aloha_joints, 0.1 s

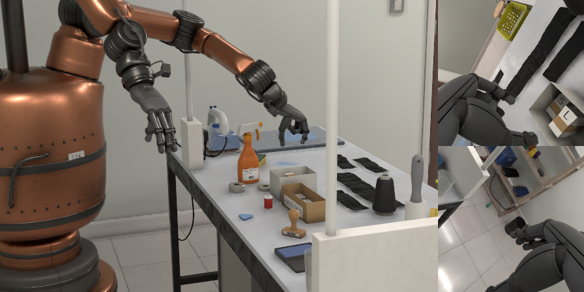R joints -46 63 -22 92 -70 18 99, 539 100 302, 0 0 -100, 100 0 0, 81, tips 13 -10 103, 18 89 104, 3 90 105, -11 90 102. L joints 108 82 75 98 36 -71 -98, 245 651 155, -16 4 -99, -23 -97 0, 29, tips 12 -10 105, 13 -68 105, 5 -36 62, -8 -34 55. Torso joints 199. Camera 1776 -521 656, -82 50 -26, 53 85 -3
[1.879, 1.424, 1.305, 1.709, 0.621, -1.244, -1.717, 0.36, 0.012, -0.010, 0.105, 0.013, -0.068, 0.105, 0.005, -0.036, 0.062, -0.008, -0.034, 0.055, -0.799, 1.098, -0.383, 1.612, -1.227, 0.313, 1.720, 1.00, 0.013, -0.010, 0.103, 0.018, 0.089, 0.104, 0.003, 0.090, 0.105, -0.011, 0.090, 0.102, 0.199]

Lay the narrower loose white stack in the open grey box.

done
